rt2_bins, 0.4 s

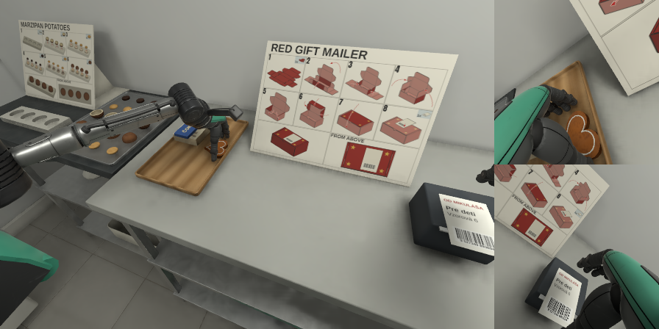R 428 -217 1042, 15 0 -99, 99 0 15, 96, tips 15 -12 123, 21 106 124, 4 106 125, -13 107 122, -28 103 103. L 583 321 902, 0 0 -100, -99 -15 0, 93, tips 15 7 125, 21 -102 125, 4 -100 126, -13 -101 122, -28 -100 105. Base. Head 22 38. Camera 124 32 1325, 66 29 -69, 37 -93 -4

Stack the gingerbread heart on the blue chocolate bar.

0 128 128 128 128 128 128 0 128 128 128 128 128 128 128 128 128 128 128 128 128 128 128 128 128 125 128 128 127 11 128 128 128 128 129 128 128 128 128 128 128 128 128 128 128 128 128 128 128 128
